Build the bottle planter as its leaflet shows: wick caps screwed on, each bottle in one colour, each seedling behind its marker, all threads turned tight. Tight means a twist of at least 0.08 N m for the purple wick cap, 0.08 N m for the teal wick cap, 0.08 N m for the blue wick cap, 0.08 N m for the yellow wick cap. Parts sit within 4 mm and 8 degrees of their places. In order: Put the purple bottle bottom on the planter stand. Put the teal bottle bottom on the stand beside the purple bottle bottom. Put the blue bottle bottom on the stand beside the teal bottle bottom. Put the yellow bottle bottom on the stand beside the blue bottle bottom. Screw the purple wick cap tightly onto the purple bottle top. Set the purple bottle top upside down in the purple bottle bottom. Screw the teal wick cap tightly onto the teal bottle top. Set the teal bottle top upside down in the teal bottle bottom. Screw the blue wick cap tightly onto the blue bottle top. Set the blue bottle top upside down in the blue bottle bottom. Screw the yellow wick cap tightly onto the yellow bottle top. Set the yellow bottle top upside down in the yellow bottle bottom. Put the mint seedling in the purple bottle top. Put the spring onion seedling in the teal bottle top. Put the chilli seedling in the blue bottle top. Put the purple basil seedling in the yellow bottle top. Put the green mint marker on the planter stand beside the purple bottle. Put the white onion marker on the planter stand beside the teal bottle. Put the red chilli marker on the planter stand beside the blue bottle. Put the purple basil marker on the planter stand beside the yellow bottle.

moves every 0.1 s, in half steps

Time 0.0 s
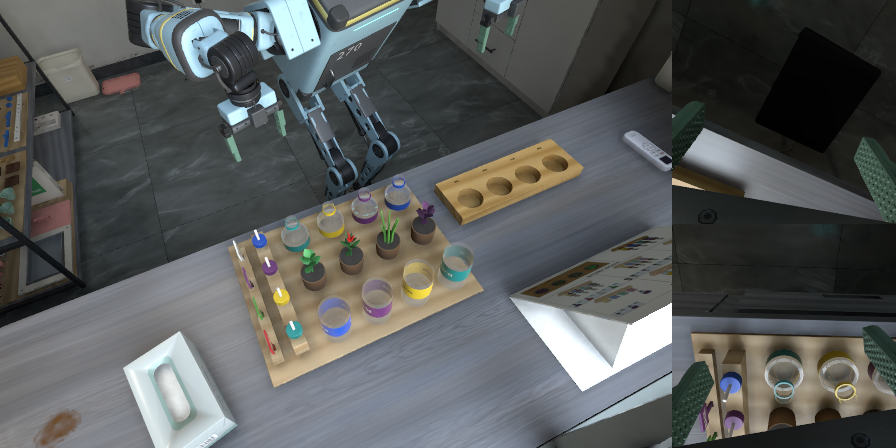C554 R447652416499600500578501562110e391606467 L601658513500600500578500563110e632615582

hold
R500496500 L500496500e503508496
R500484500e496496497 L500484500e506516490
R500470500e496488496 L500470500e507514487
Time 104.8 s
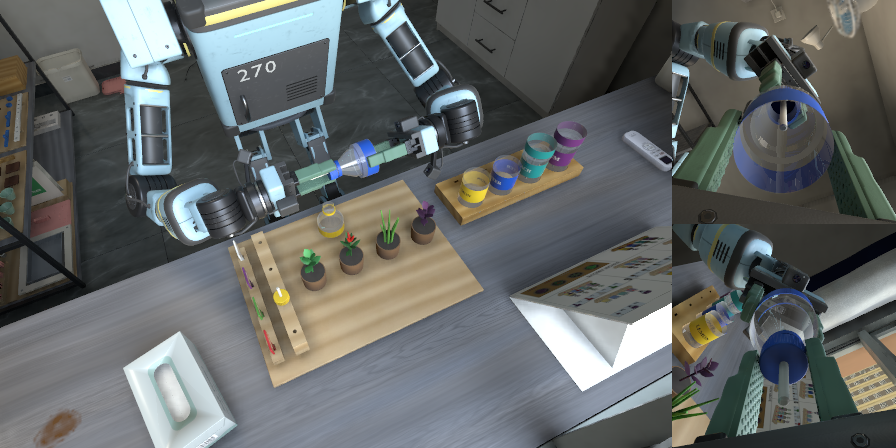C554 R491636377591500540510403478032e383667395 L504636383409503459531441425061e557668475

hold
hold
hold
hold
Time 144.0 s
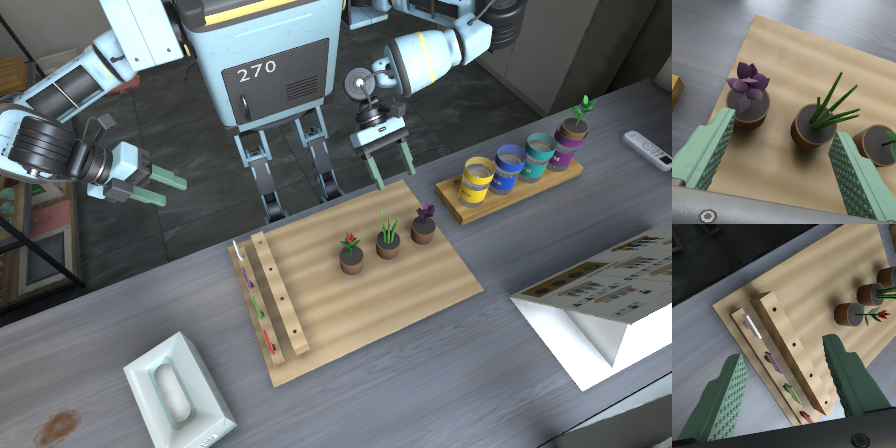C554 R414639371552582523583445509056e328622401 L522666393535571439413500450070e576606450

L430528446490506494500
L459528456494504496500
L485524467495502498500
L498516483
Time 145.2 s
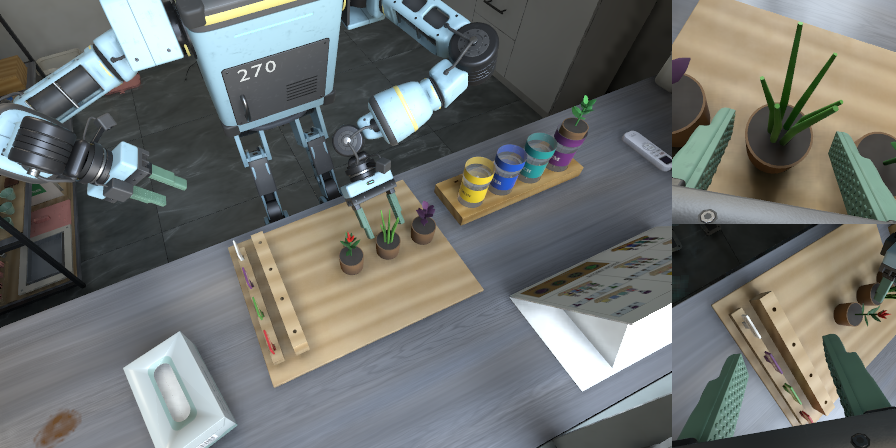C554 R414639371552582523583445509056e328622401 L518687378536567435412500452070e564620439

L511546481
L508536485500500500497
L504520491
L502506499500500500497
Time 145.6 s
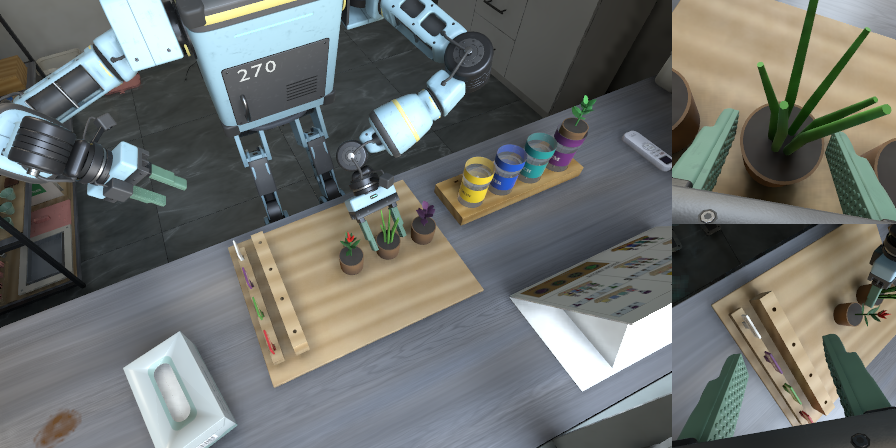C554 R414639371552582523583445509056e328622401 L520695375536567435412500452065e562624439

hold
L500500500500500500497
hold
L500500500500500500497
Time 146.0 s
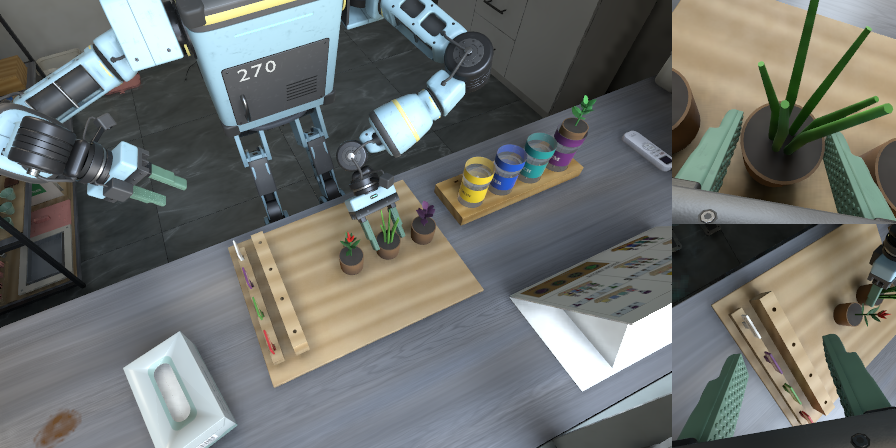C554 R414639371552582523583444509056e328622401 L520696375536567435412500452058e562624439

hold
L500496500500500500497
L500480500
L500458500
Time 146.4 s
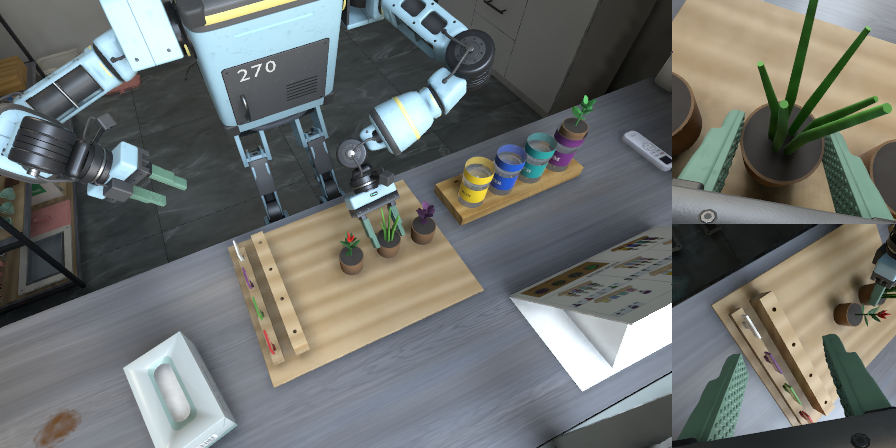C554 R414639371552582523583444509056e328622401 L520694375536567435412500452057e563623439

L500432500
L500410500e516440501
L500398500e517432503
L501396502e514436506
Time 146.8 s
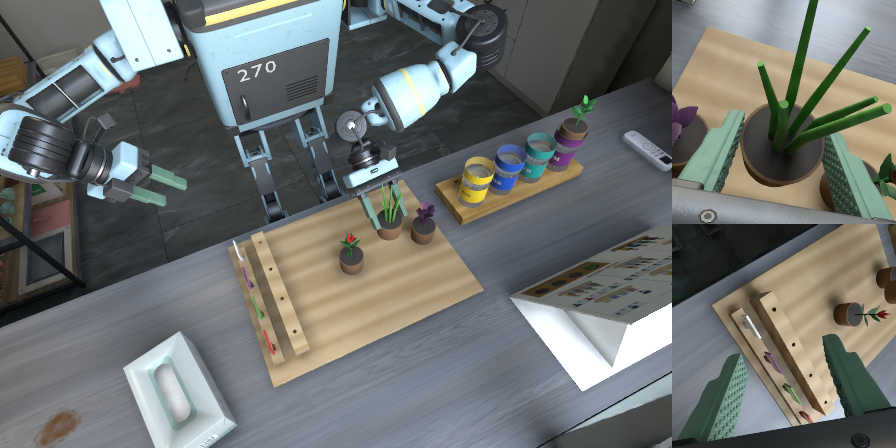C554 R414639371552582523583444509056e328622401 L520672375536567435412500452057e566611440

L510396506e520438517
L524400512500500500500e529438530
L549426527
L574452541
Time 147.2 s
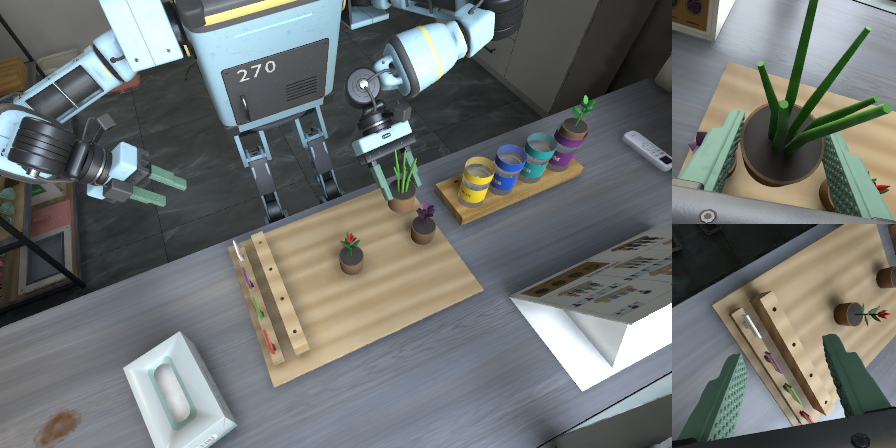C554 R413639371553582523583444509056e328622401 L528654379536567435412500452057e573599447

L589476547
L595494550
L595500550
L593500551
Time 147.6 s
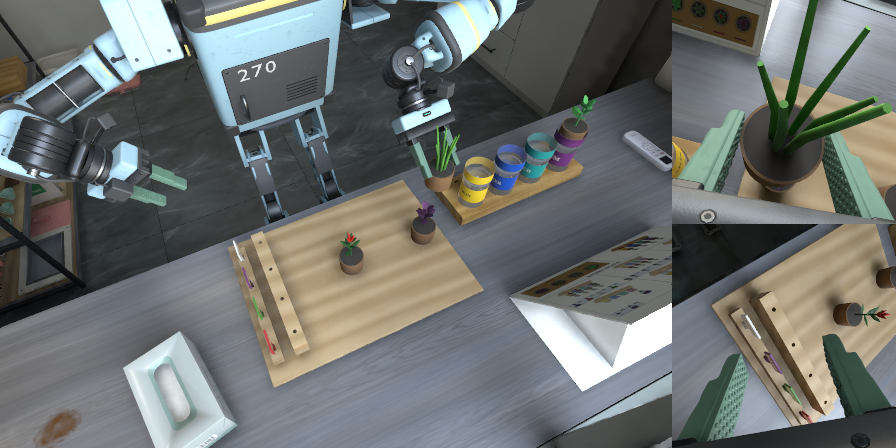C554 R414639371553582523583444509056e328622402 L548652390536567435412500452057e586598470

L596500552e534502620
L595500550
L595498550
L593500551
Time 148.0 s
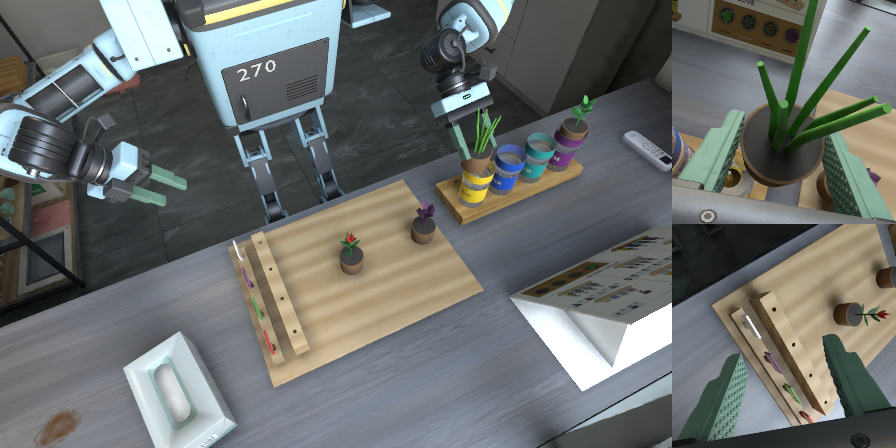C554 R414639371553582523583444509056e328621402 L570652402535567435412500452057e592600497

L593498551
L593500551
L595500550
L595498550499500498500
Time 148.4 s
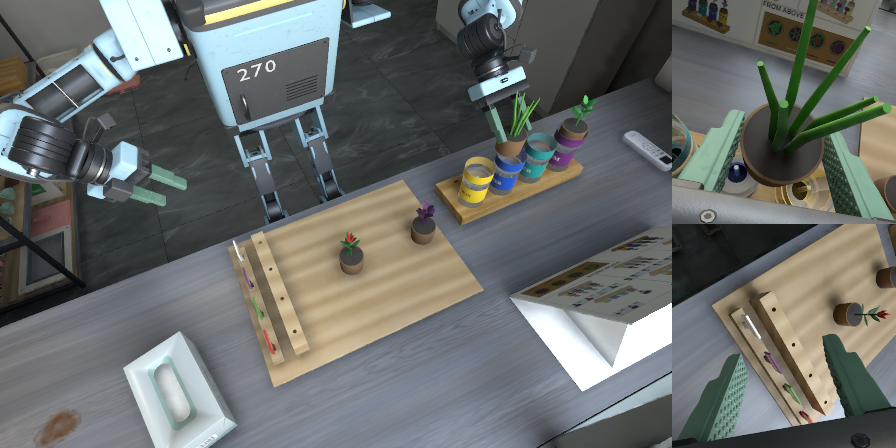C554 R414639371553582523583444509056e328621402 L591652413535567435412500452057e590604520

L593498551
L592502550
L589510547e475516553
L574520541e482516536
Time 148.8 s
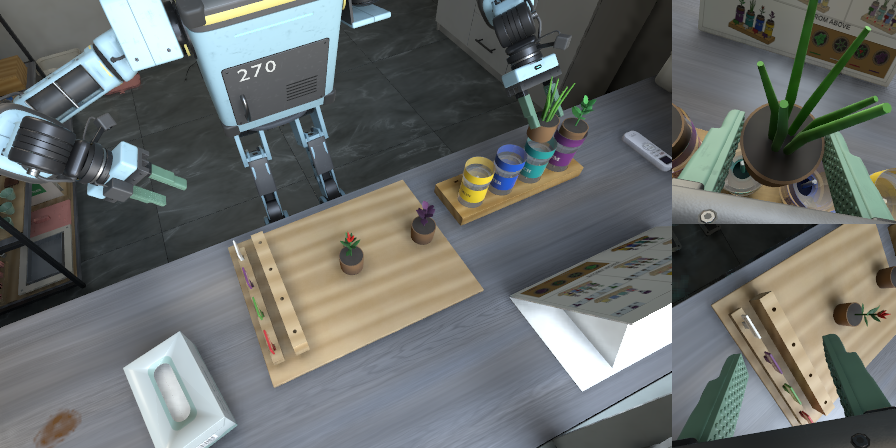C554 R414639371552582523583444509056e328622402 L610654424536567435412500452057e585607535

L547528526e491510518
L519532511
L504524503
hold
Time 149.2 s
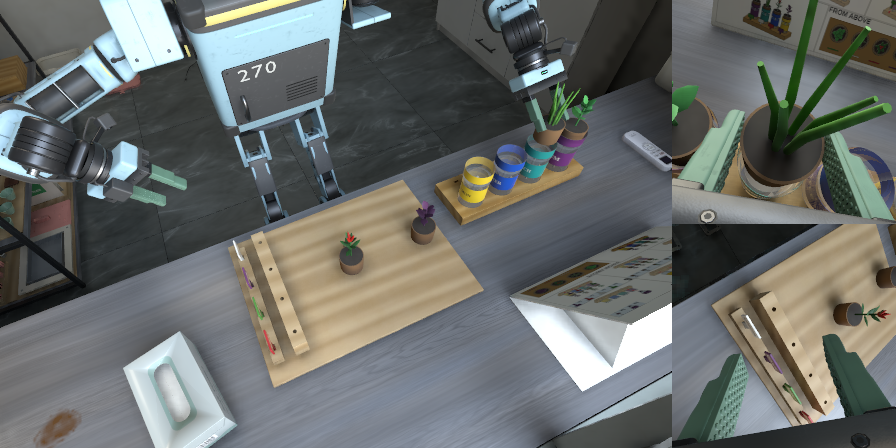C554 R414639371552582523583444509056e328622401 L614659426536567435412500452057e584609537

hold
hold
L497514499
L497528499
L499534498
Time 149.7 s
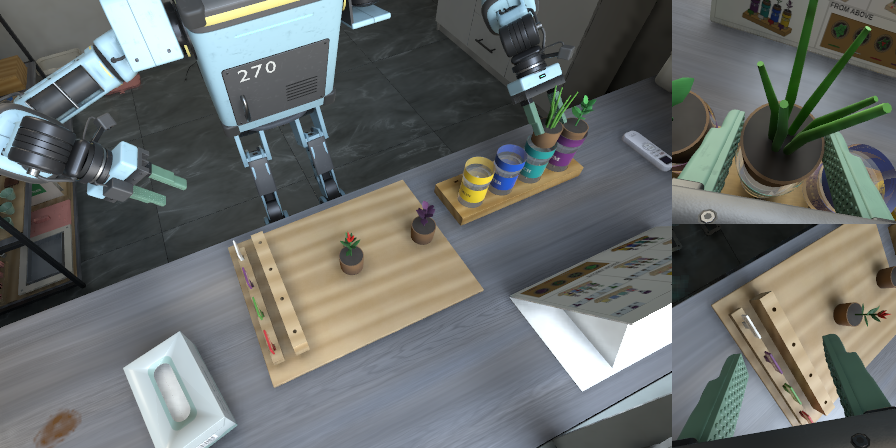C554 R414639371552582523583445509056e328622401 L614661426536567435412500452057e584608537

L500532500
L498532501
L498528501500500500513
L500516500
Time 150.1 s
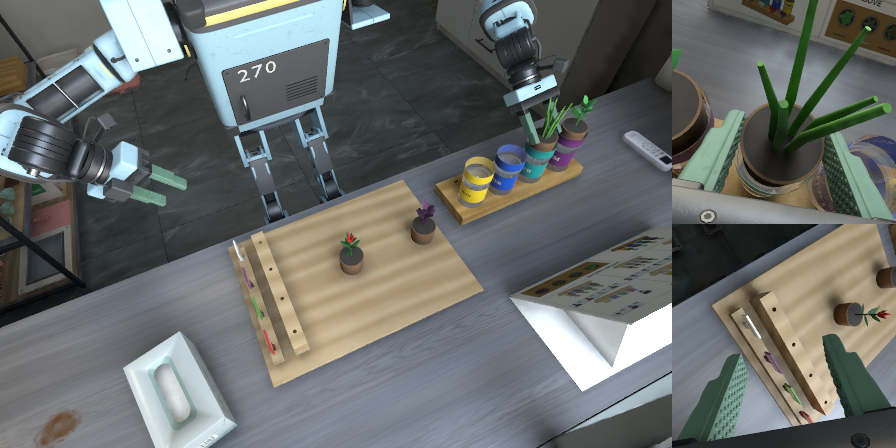C554 R414639371552582523583445509056e328622401 L614669426536567435412500452061e585608535

hold
hold
hold
hold
L493486513
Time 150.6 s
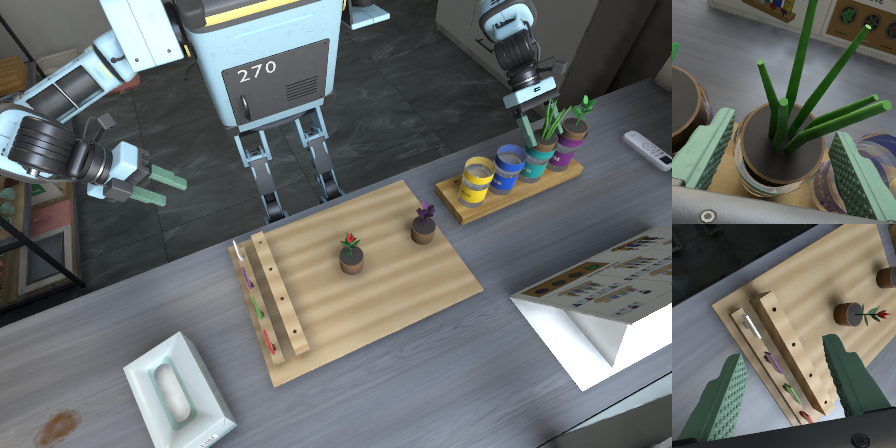C554 R414639371552582523583445509056e328622401 L614669427536567435412500452070e585608535

L483472529504498503500
L470460547513496507500
L453454553522494513500e477508539
L430464529527490518500e500502500
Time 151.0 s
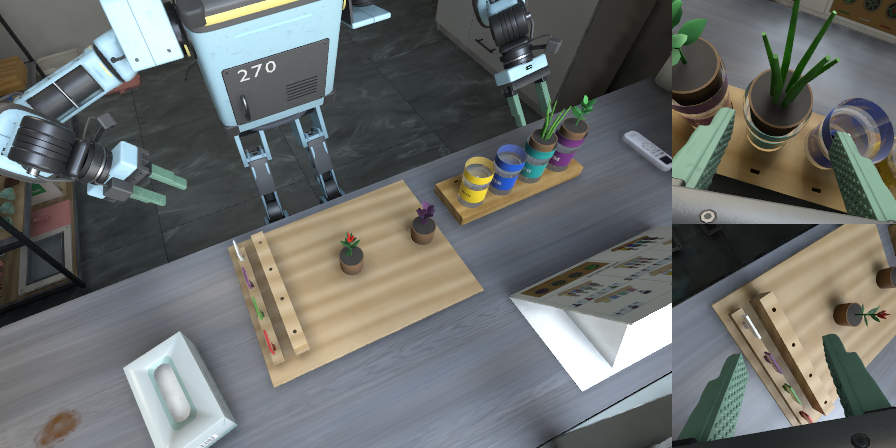C554 R414639371552582523583444509056e328622401 L605660436533576444414500448070e581609543

L411480498530488519500e527488455
L406494469522492513500
L406502451510494506500
L407504444
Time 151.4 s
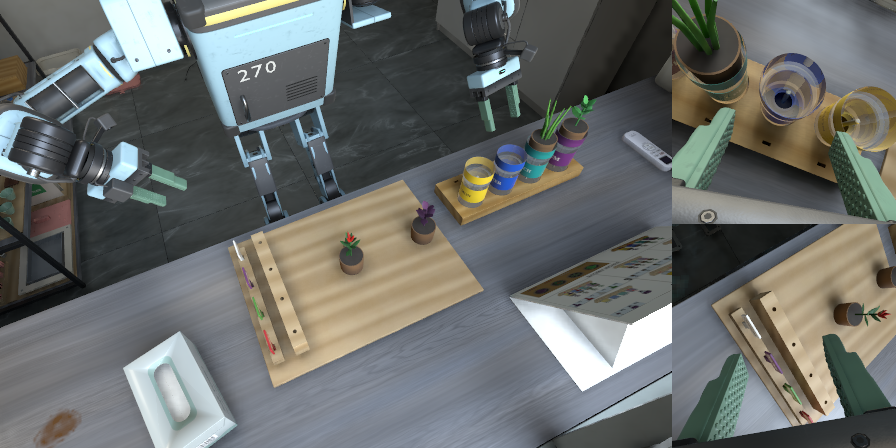C554 R414639370552582523583445509056e328622401 L588659430530585456417500444070e587606530

L407506444
L407508444497500499500
L407508444496502497500e515478385
L406506447496502497500
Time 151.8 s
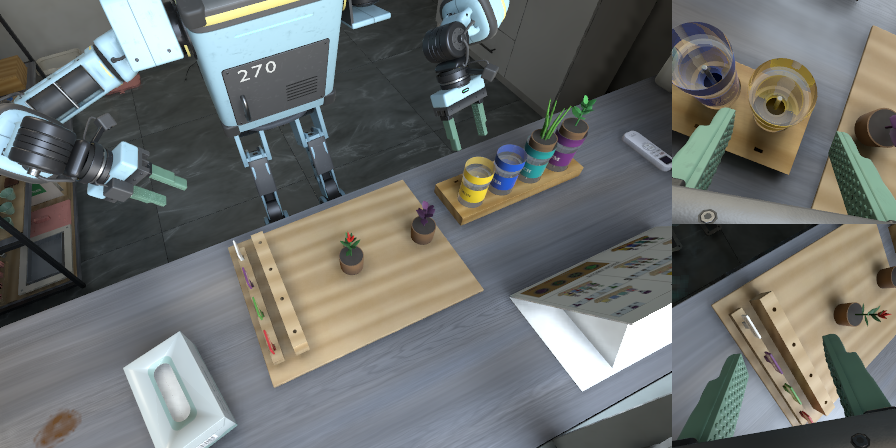C554 R414639371552582523583445509056e328622401 L565660417531583454417500444070e592602506

L407504449494502496500
L405508450494504496500
L406508451494504496500
L403508451492502497500
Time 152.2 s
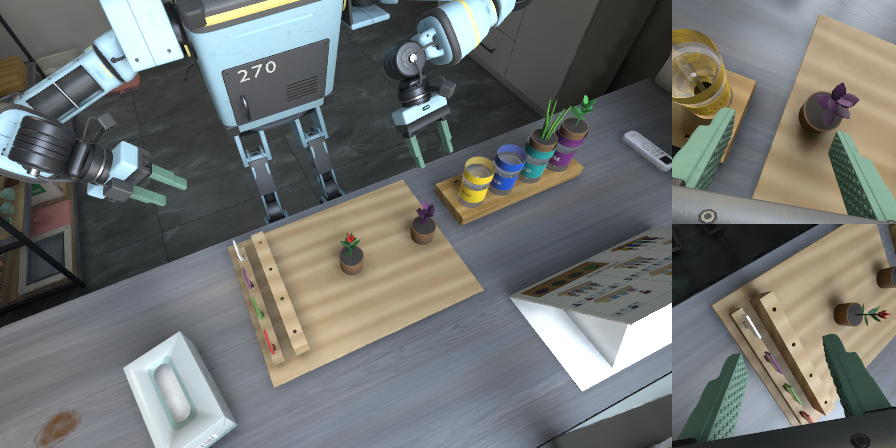C554 R414639371552582523583445509056e328622401 L544662405533580450416500445070e589601478

L404508452491504496500e450504375
L405508454493504495500
L405506454493504495500
L403510455491504496500
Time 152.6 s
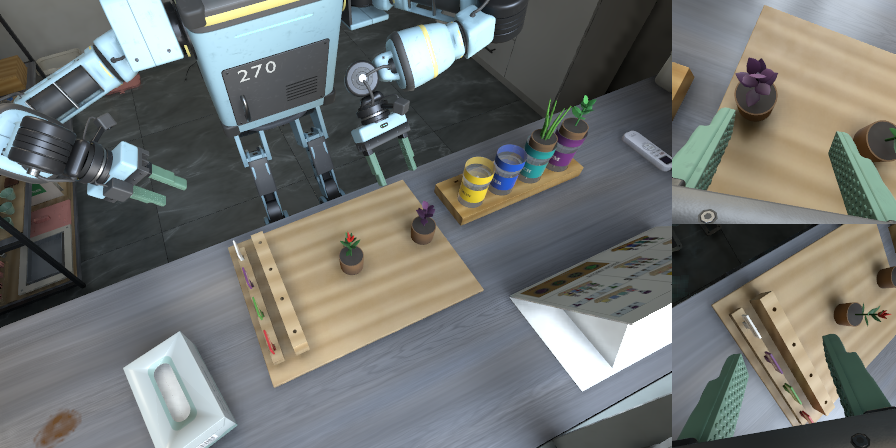C554 R414639371552582523583445509056e328622401 L522663395535575444415500448070e577603451

L402510453491504496500
L405512454491506496500
L408514452491506496500
L416518449491504496500
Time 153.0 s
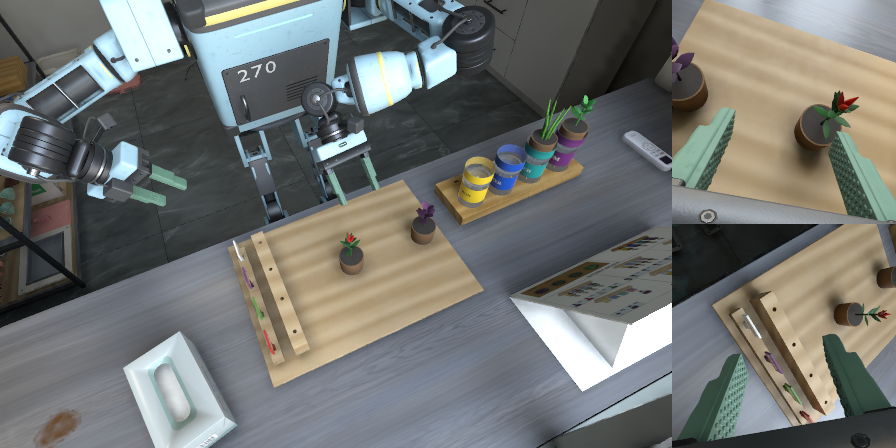C554 R414639371552582523583445509056e328622401 L501666384535570438413500450070e558608433

L426522448493504495500e422516452
L452524455494504496500e444512470
L479522468
L496514484
